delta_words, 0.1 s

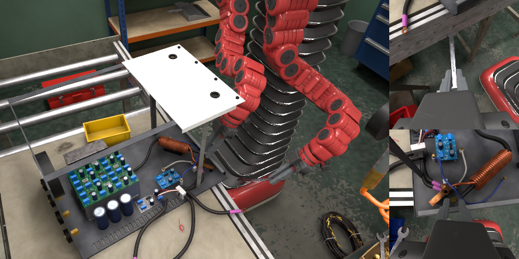R 92 844 713, -43 89 -18, -39 0 92, 19. L 322 892 643, -59 81 -5, -8 0 100, 9. Camera 916, 4 72 69, 100 -6 0

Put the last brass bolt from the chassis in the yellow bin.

R near 1 cw 1 L right 0 tipaway 0 close 9
